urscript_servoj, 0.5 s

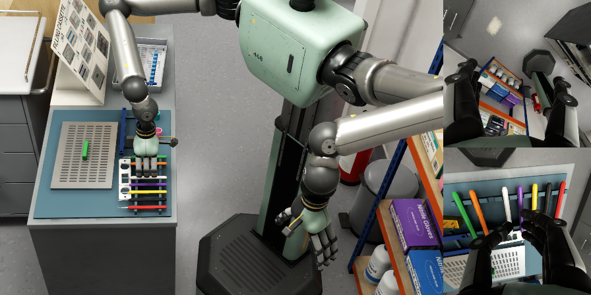R joints 79 48 -108 115 -61 -20 101, 434 -193 80, 9 11 -99, 62 77 14, 13, tips 0 -16 145, 23 15 146, 0 15 147, -23 14 147. L joints -19 123 19 121 -70 25 -133, 422 399 350, 0 0 -100, 0 -100 0, 126, tips 0 76 145, 23 -74 147, 0 -74 147, -23 -74 147. Torso joints 916. Base. Camera 1143 795 1487, -50 -47 -73, -74 67 6
servoj([1.3721, 0.8444, -1.8820, 2.0103, -1.0581, -0.3433, 1.7602]) # right
rq_move(228) # right
set_thumb([0.000, -0.016, 0.145]) # right
set_index([0.023, 0.015, 0.146]) # right
set_middle([0.000, 0.015, 0.147]) # right
set_ring([-0.023, 0.014, 0.147]) # right
servoj([-0.3346, 2.1512, 0.3372, 2.1121, -1.2236, 0.4314, -2.3266]) # left
rq_move(0) # left
set_thumb([0.000, 0.076, 0.145]) # left
set_index([0.023, -0.074, 0.147]) # left
set_middle([0.000, -0.074, 0.147]) # left
set_ring([-0.023, -0.074, 0.147]) # left
set_torso([0.916])
set_base([0.000, 0.000, 0.0000])

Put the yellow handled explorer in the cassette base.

servoj([1.3448, 0.6802, -1.8597, 1.8654, -1.0792, -0.3275, 1.7896]) # right
rq_move(229) # right
set_index([0.023, 0.015, 0.147]) # right
servoj([-0.3316, 2.1495, 0.3368, 2.1147, -1.2248, 0.4315, -2.3257]) # left
set_base([0.000, 0.000, 0.0003])
